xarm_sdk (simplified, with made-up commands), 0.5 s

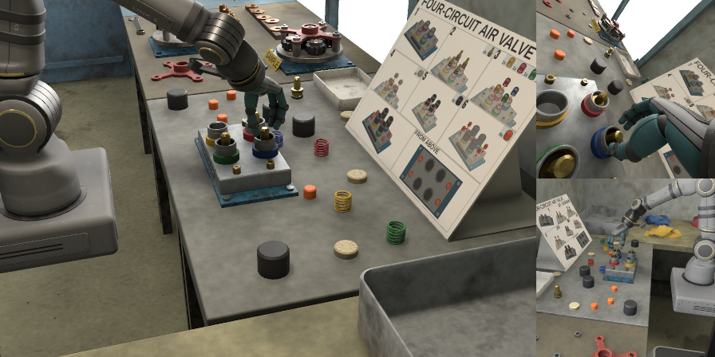R 460 -35 93, 1 0 -100, 86 51 1, 32, tips 13 17 104, 20 62 105, 6 61 105. Base. Camera 201 -1030 562, 22 84 -49, 96 -27 -2
arm.set_servo_cartesian([460.4, -35.2, 92.6, 179.7, 0.1, 120.8])
arm.set_gripper_position(333)
arm.move_thumb(13.0, 17.1, 104.4)
arm.move_index(20.4, 61.8, 105.4)
arm.move_middle(5.9, 60.7, 105.5)
base.move(0.0, 0.0, 0.0)

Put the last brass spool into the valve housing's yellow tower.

arm.set_servo_cartesian([493.3, 30.4, 113.7, 179.7, 0.2, 117.2])
arm.set_gripper_position(369)
arm.move_thumb(13.0, 15.4, 104.4)
arm.move_index(20.4, 63.9, 105.4)
arm.move_middle(5.9, 63.1, 105.4)
base.move(0.1, 0.1, 0.0)
